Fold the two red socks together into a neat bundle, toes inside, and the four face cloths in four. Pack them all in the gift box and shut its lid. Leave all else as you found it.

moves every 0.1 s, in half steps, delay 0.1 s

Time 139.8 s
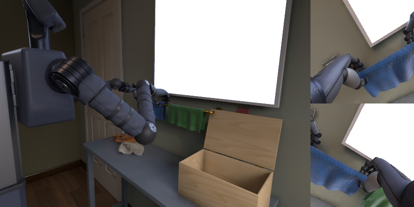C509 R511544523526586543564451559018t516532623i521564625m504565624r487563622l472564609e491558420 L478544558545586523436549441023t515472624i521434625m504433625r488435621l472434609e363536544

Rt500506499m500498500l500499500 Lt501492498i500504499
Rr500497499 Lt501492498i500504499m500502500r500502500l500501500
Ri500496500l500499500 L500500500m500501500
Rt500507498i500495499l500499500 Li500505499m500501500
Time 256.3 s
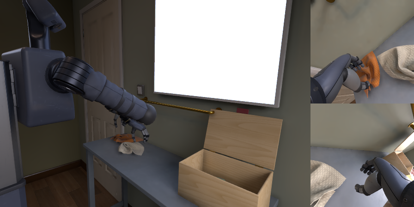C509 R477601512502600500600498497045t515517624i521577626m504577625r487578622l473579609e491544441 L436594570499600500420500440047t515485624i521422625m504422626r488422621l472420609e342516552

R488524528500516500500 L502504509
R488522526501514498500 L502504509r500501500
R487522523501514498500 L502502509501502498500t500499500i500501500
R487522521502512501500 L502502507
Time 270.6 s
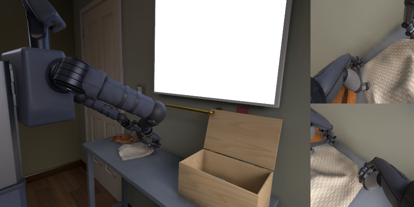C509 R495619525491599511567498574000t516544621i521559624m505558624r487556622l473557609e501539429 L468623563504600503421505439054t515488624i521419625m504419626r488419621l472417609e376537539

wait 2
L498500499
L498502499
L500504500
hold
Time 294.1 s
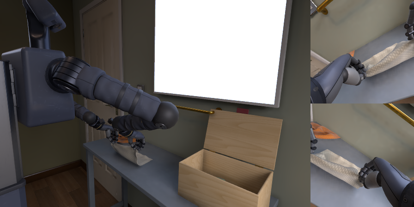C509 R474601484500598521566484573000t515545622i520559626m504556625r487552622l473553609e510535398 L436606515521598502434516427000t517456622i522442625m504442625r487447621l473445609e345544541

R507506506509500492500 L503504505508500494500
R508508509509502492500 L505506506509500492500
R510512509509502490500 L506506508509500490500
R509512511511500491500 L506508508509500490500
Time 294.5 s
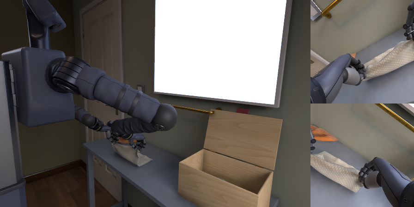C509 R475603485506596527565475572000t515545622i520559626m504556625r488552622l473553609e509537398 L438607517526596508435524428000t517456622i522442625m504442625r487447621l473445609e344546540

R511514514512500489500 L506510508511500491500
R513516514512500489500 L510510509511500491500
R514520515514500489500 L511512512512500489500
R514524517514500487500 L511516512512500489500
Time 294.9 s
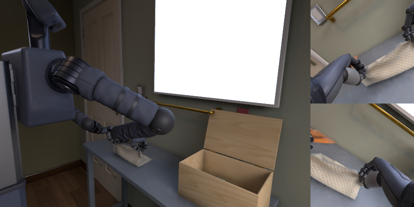C509 R478606489514593535563464569000t515545622i520559626m504556625r488552622l473553609e507541398 L440608519533593516437534430000t517456622i522442625m504442625r487447621l473445609e344549538

R514528517512500487500e490520514 L513518514512500489500
R516528517512500489500e492516514 L512520516512500489500e509512492
R516528517509500492500 L512522516509500492500
R516526515506500495500 L514520515506500495500
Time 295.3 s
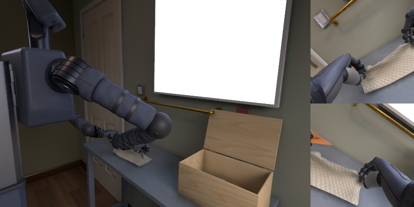C509 R482611493522587544559452565000t515545622i520559626m504556625r487552622l473553609e504545401 L442612522541588524440545434000t517456622i522442625m504442625r487447621l473445609e345552536

R514524515 L514520515503500497500
R513524514 L511522514
R511522514 L509522511
R509522511501500498500 L509520511
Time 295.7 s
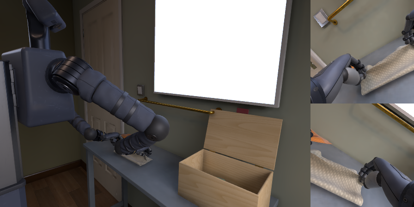C509 R485617496524585546558449564000t515545622i520559626m504556625r487552622l473553609e502548403 L446617526543586526441549435000t517456622i522442625m504442625r487447621l473445609e347554535

R508520509 L508516509
R507516506 L507514506
L503508503
R501502502
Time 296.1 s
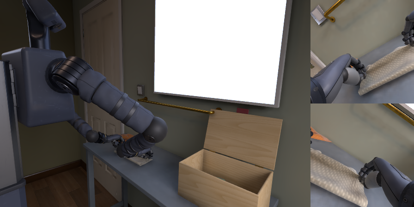C509 R487621498524585546558449564000t515545622i520559626m504556625r487552622l473553609e501550405 L447621528543586526441549435000t517456622i522442625m504442625r487447621l473445609e348556534

hold
hold
R501490498e506492502 L499492502
R502484499e508488500 L501484502
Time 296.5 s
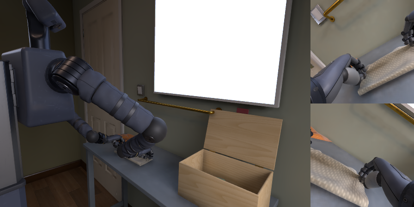C509 R487622499524585546558449564000t515545622i520559626m504556625r487552622l473553609e501550405 L448621528543586526441549435000t517456622i522442625m504442625r487447621l473445609e348556533

R504482501e507490498 L501480502
R502482501e507490496 L499482502
R502486501t501507497i500491497m500498499r500502500l500503500 L499488502t500492497i499507497m500503498r500498500l500498500
R500490500t501497501i500497499m500502500r500506500l500506500 L502492501t499503500i499501499m500500499r500494500l500494500
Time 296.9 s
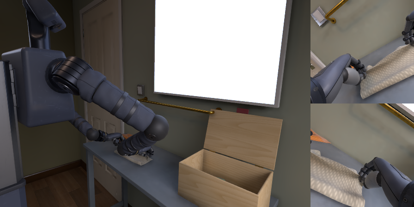C509 R488618499524585546558449564000t515545622i520559626m504556625r487552622l473553609e502548405 L448618528543586526441549435000t517456622i522442625m504442625r487447621l473445609e348554535

R500492500t500482502i500508499m500511500r500514500l499512500 L502492501t498517502i499491500m500491500r500486500l500488500e505492506
R500494500t500488502i500502499m500504500r500507500l500507500 L500492500t499512502i500497500m500497500r500493500l500493500
R500492500499498502500t500484501i500510500m500509500r500509500l500510500 L498490501499500502500t499516502i500490501m500491501r500490500l500492500
R498488499497496503500t500495500i500503500m500503500r500504500l500505500 L496488501498500506500t500505500i500497500m500497500r500497500
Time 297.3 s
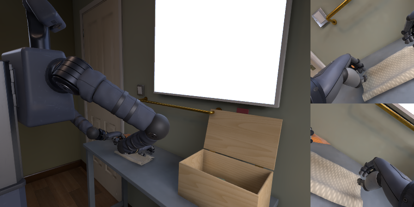C509 R488616499525585546558449564015t515533624i521563625m504563625r487563622l472563609e503547404 L448616529543586526441549435016t515468624i521437625m504436625r487436621l473435609e348553536

R498484499497494503500t500493500i500506500m500506500r500507500l500508500 L495484503498500506500t500506500i500494500m500494500r500494500l500493500
R500482500498492501500t500497500l500504500 L494484505498500506500t500502500i500498500m500498500r500498500l500496500
R501482498495492503500t500496500i500504500m500504500r500504500l500504500 L494482505498500506500t500504500i500496500m500496500r500496500l500495500
R499482498495490503500t500496500i500504500m500504500r500504500l500504500 L492480506496500507500t500504500i500497500m500497500r500496500
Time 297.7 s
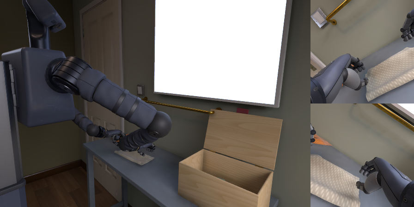C509 R488613499521586546556451567028t515525624i521569625m504569625r487569622l472571609e505544403 L447613529540588525440545435028t515475624i521431625m504431625r487431621l473429609e347550538

R498480499495488503500 L491480508496500507500i500497500m500497500l500497500
R498480499493488504500t500496500i500503500m500503500r500503500l500503500 L491478510498500508500t500503500i500497500m500497500r500497500l500497500
R500480500493486504500 L490478512498500508500r500498500
R500482500493486502500t500497500i500503500m500503500r500503500l500503500 L490478512496500507500t500503500i500497500m500497500r500497500l500497500e495472517
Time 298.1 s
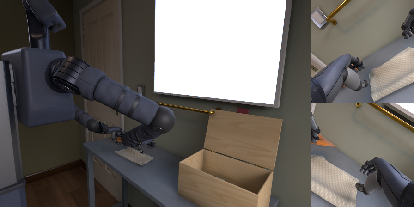C509 R487609498515589543551456574036t515521624i521573625m504573625r487573622l472575609e508539401 L445608531535591523437540434036t515479624i521428625m504428625r487427621l473425609e345547540

R498482499493484502500e514468496 L488480513495502509500r500498500
R496484501493482504500t500497500i500503500m500503500r500503500l500504500e514466496 L487480515497502510500t500503500i500497500m500498500r500498500l500498500
R496488501491480503500e511468497 L486478519495500509500
R494490500491478502500t500496500i500503500m500503500r500503500l500503500e511470499 L483478522495500509500t500503500i500498500m500498500r500498500l500498500
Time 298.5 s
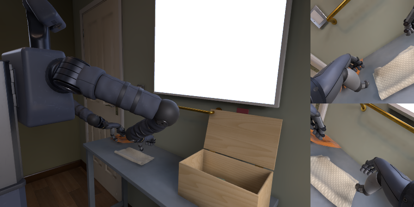C509 R487605498508591540542461582043t515518624i521576625m504576625r487576622l472578609e511532399 L442604534529594520434535433042t515481624i521425625m504425625r487424622l472422609e344541543

R493490504491474502500 L482478526495502509500
R489490507489472501500t500496500i500504500m500504500r500504500l501503500 L481480530495502511500t500502500i500498500m500498500r500497500l500497500
R487490509487470500500 L480478534495502511500m500498500r500498500l500498500
R485492510488468499500t500497500i500504500m500503500r500504500l500503500 L479478536495502509500t501502500i500498500m500498500r500498500l500498500
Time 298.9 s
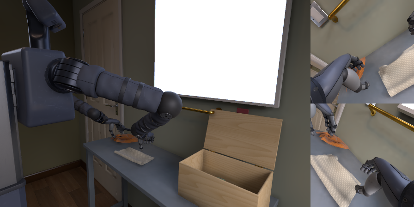C509 R484603499499595532523469592051t515514624i521580625m504580625r487580622l472583609e514523401 L437599540521597516431526432047t514484624i521422625m504422625r487421622l472419609e338532547

R481492513488466499500 L479480537495502509500
R480492513488464499500t500497500i500503500m501503500r500503500l500503500 L478482539497502510500i500499500m500499500r500499500l500499500
R481492513488464497500 L480484540497502510500t500501500i500499500m500499500r500499500
R481494515489466495500t500497500i500503500m500503500r500503500l500503500 L480486538496502507500
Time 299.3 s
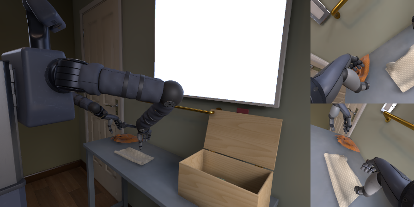C509 R480602501494597523500476597056t515511624i521583625m504582625r487584622l472585609e515516407 L433595547515598513429520433050t515486624i521421625m504421625r487420621l472418609e334527548

R483496516491468495500r500502500 L482488534496500505500e484468506
R484498512493470496500t500497500i500502500m500503500r500502500l500502500 L482490532496500505500e486472504
R485500510493472496500m500502500 L485492531496500505500
R485500510493474496500t500497500i500502500m500502500r500502500l500501499 L488494528497500503500
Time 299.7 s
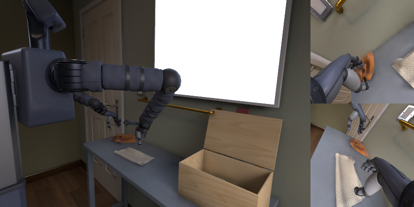C509 R476601504492599515475484595062t515508624i521586625m504586625r487586622l472589609e513506420 L428592555510599510427514433051t515486624i521420625m504420625r487420621l472418609e330520549

R486500513495476496500 L488494526497500503500
R484502512495476496500t500498500i500502500m500502500r500502500l500503499 L488494528
R485504510495476496500 L488494526497500503500
R486506511495478494500t500498500i500502500m500502500r500502500l500505498 L491496522
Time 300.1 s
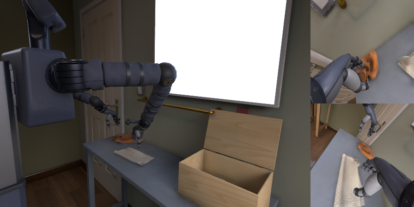C509 R473601506493599509457489589067t515506624i521588625m504588625r487588622l473587610e510499430 L426591561508599508427511433051t515486624i521420625m504420625r487420621l472418609e328518549

R486506511497478495500 L493496523499500502500
R487506509497480497500t500498500i500502500m500502500r500502500 L491496522499500502500
R489506509497482497500l499503499 L492496521
R489506509497482497500l499504499 L494498519498500501500
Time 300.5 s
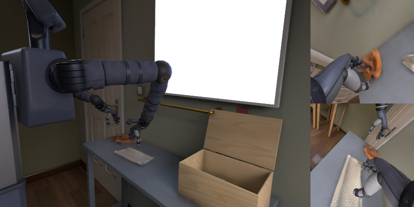C509 R470603508495600505442493581071t515504624i521590625m504590625r487590622l473589609e506497438 L424590566506600506427509433051t515486624i521420625m504420625r487420621l472418609e327516549

R489506509499484498500 L497498518
R489508507499486498500t500499500i500501500m500501500r500501500l499503499 L497498516
R490508505499488498500 L496498513
R492506506499488498500 L496498513
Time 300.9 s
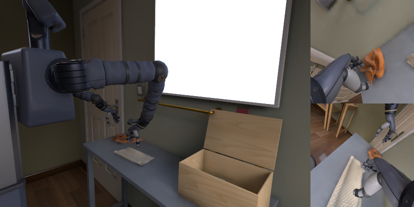C509 R468604510497600503432496573072t515503624i521591625m504591625r487591622l472593608e503497444 L423590570505600505427507432051t515486624i521420625m504420625r487420621l472418609e326515549

R494506507498490499500 L497500512499500502500
R494506507500492500500 L497500510
L501500504
R500500500500498500500
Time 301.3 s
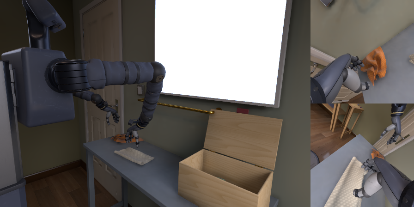C509 R466606512498600502426497568073t515503624i521591625m504591625r487592622l472593608e500498447 L422590573505600505427506432051t515486624i521420625m504420625r487420621l472418609e326514549

hold
hold
R499500502500506500500
R499502504501512498500t500502500i500499500r500499500l500499500
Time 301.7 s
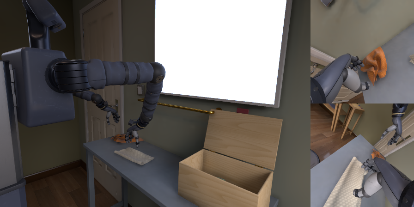C509 R466606512498600502426497567073t515503624i521591625m504591625r487592622l472593608e500498447 L422590573505600505427507432051t515486624i521420625m504420625r487420621l472418609e326514549

R499502504501516498500t500501500i500498500m500498500
R501502504500518500500t500503500i500497500m500497500r500497500l500498501
R501502504500520500500t501506500i500496500m500498500
R501502504498522499500t500503500m500497500r500498500l501497501
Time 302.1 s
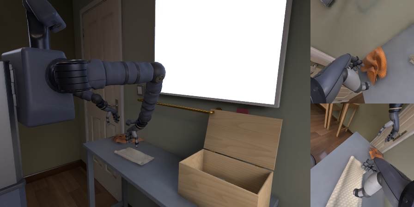C509 R466606513498600502434497575070t515504624i521589625m504590625r487590622l472592608e500498447 L422590573505600505427507432051t515486624i521420625m504420625r487420621l472418609e326514549

R500502506498524499500t500506500i500496500r500498500
R500504506500526500500t500501500i500498500m500496500r500496500l500497500
R500506506500528500500t500505500i500497500m500499500r500497500
R500506506501528498500t500501500m500496500r500497500l500497500
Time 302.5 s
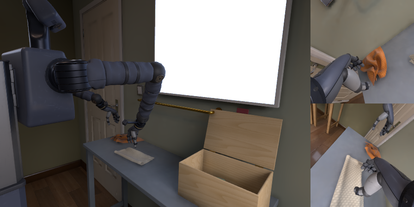C509 R466607514499600502449498586061t515510624i521585625m504587625r487587622l473588609e500498447 L422590573505600505427507432051t515486624i521420625m504420625r487420621l472418609e326514549

R500506506501528498500t500505500i500497500m500499500r500498500
R500506506498528499500t500501500m500497500r500497500l500497500
R500506506498530499500t500504500i500497500m500499500r500497500e493506510
R500506508500530500500t500509500i500495500m500497500r500496500l500497500
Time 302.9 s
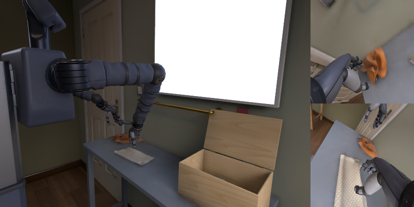C509 R466609516500600501472499596055t515513624i521582625m504584625r487583622l473584609e500500448 L422590573505600505427507432051t515486624i521420625m504420625r487420621l472418609e326514549

R500508508500530500500t500501500i500499500m500499500
R502508507500530500500t500506500i500496500m500497500r500497500l500497500
R500508506500530500500t500497500i500499500m500497500e504528495
R500510506498530499500t500503500i500498500m500499500r500497500l500497500e508538488
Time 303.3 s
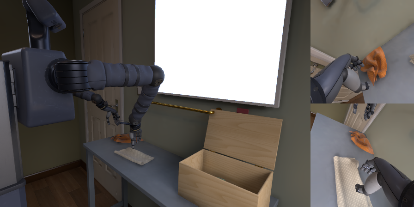C509 R467610517500600501492499600048t515517624i521579625m504582625r487580622l473582609e499502449 L422590573505600505427507432051t515486624i521420625m504420625r487420621l472418609e326514549

R502510507498530499500t501509499i500495500m500497500e505542489
R503510505500528500500t501500500i500500501m500499500r500497500l500498500e502540492
R501510504500526500500t500504500i500497500m500497500e503540488
R500510506500526500500t499496501i500499500m500497500r500498500l500498500e501542490
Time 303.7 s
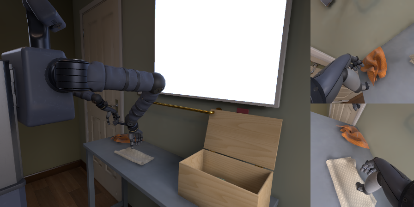C509 R467612519500600500515500599038t516523624i521575625m504579625r487577622l473579609e501511447 L422590573505600505427507433051t515486624i521420625m504420625r487420621l472418609e326514549

R502510507501524498500t499501500i500497500m500499500e497532495
R503510505501522498500t500507499i500495500m500498500r500498500l500498500e493522504
R501508504500520500500t500501500i500499500m500499500
R499508504500520500500t500498500m500496500r500498500l500498500
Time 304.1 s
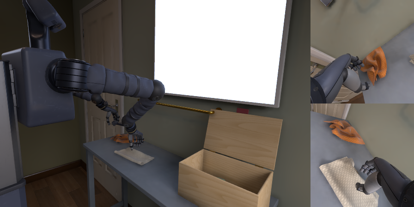C509 R467615520500600500533500594036t515523624i521573626m504576625r487575622l472577609e500518446 L422590573505600505427507432051t515486624i521420625m504420625r487420621l472418609e326514549

R501506504500518500500i500501500
R501506502500512500500
R500504500500506500500
hold
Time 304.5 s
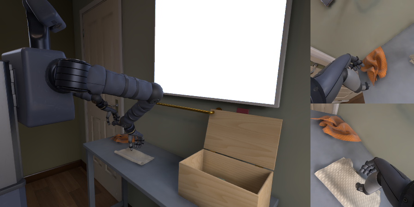C509 R467616521500600499545501589036t515521624i521572626m504573625r487573622l472575609e498521447 L422590573505600505427507432051t515486624i521420625m504420625r487420621l472418609e326514549

hold
R499502502
R499506502
R499512502
R499514502
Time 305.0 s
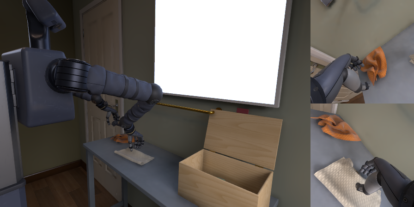C509 R467617521500600499546501589036t515521624i521572626m504573625r487573622l472575609e498522447 L422590573505600505427507432051t515486624i521420625m504420625r487420621l472418609e326514549

R499514502
R499514502500502500500
R499514502
R499512502
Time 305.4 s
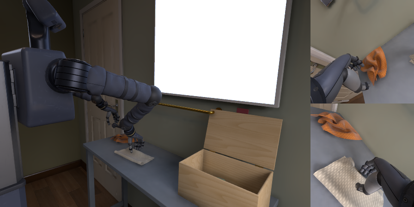C509 R467620521500600499546501589036t515521624i521572626m504573625r487573622l472575609e496524448 L422590573505600505427507432051t515486624i521420625m504420625r487420621l472418609e326514549

R499510502
R500508500
R500506500
hold
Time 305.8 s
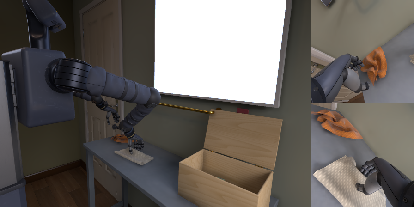C509 R467623522500600499546501589036t515521624i521572626m504573625r487573622l472575609e496526448 L422590573505600505427507432051t515486624i521420625m504420625r487420621l472418609e326514549

hold
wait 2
R500502500
R500504500500498500500
R501504498
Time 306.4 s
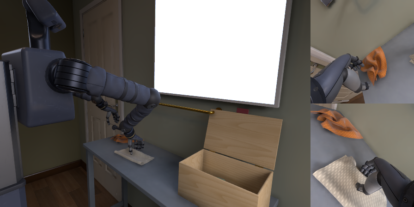C509 R467623522500600499546501589036t515521624i521572626m504573625r487573622l472575609e495527448 L422590573505600505427507432051t515486624i521420625m504420625r487420621l472418609e326514549

R501504498
R500504500
R498504499500502500500t500498500i500502500m500501500r500502500l500502500
R499504498
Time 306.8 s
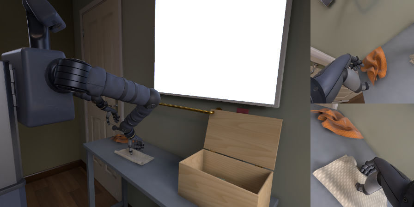C509 R467624522500600499546501589036t515521624i521572626m504573625r487573622l472575609e495527448 L422590573505600505427507432051t515486624i521420625m504420625r487420621l472418609e326514549

R497504495500504500500t500495500i500503500m500503500r500503500l500503500
R495504494m500503500
R495504494500504500500t500492501i500504500m500504500r500504500l500504500
R495506494500506500500t501492501m500503500l500503500
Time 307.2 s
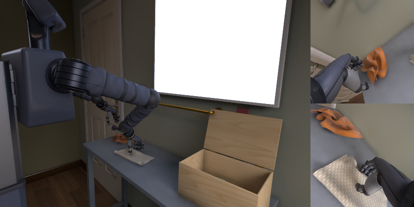C509 R467624521500600499548501588041t515519624i521575625m504576625r487576622l472578609e495528448 L422590573505600505427507432051t515486624i521420625m504420625r487420621l472418609e326514549

R495506494t501490501i500506500m500504500r500504500l500504500
R494506492500504500500t501491500i500504500
R494506492500504500500t501489500i500504500m500504500r500504500l500504500
R494506492500504500500
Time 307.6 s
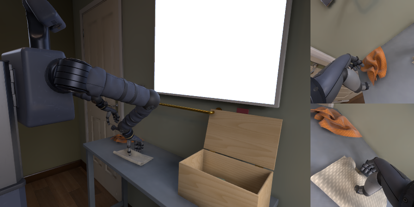C509 R466624521500600499551500586052t515513624i521581625m504580625r487580622l472582609e495528448 L422590573505600505427507432051t515486624i521420625m504420625r487420621l472418609e326514549

Rt501493500
hold
Rt501497500
Rt501498500
Rt501499500
Rt501500500
Rt501501500
hold
Rt501502500
R500498500
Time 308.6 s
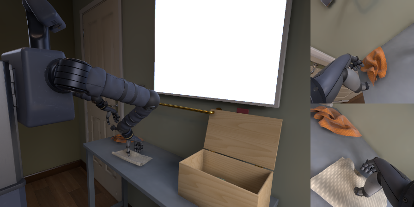C509 R466624520500600499552501585059t515508624i521582625m504582625r487583622l472585609e495529448 L422590573505600505427507432051t515486624i521420625m504420625r487420621l472418609e326514549

R500496500t501502500
R498494499t501502500
R499490498t500502500
R499488498t500503500i500499500m500499500r500494500l500494500
